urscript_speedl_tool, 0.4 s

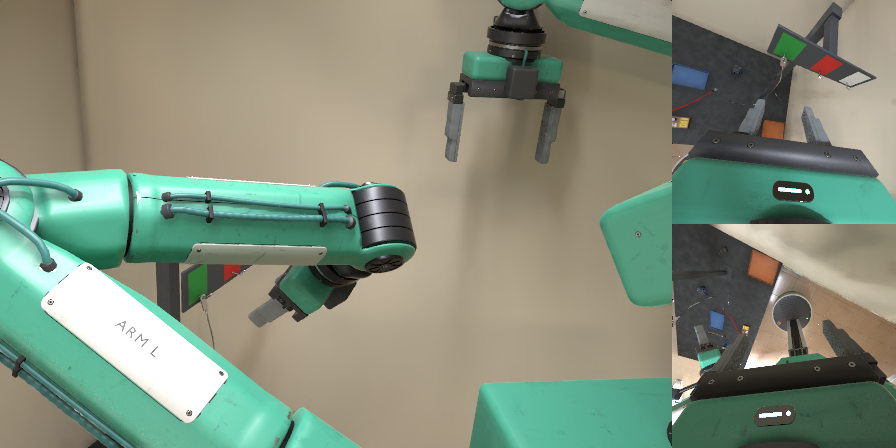R 222 244 851, 0 100 0, 99 0 14, 110. L -48 422 755, -52 70 49, 41 -29 86, 55. Camera 1898, 3 39 92, 100 -7 0

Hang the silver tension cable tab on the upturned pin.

halt
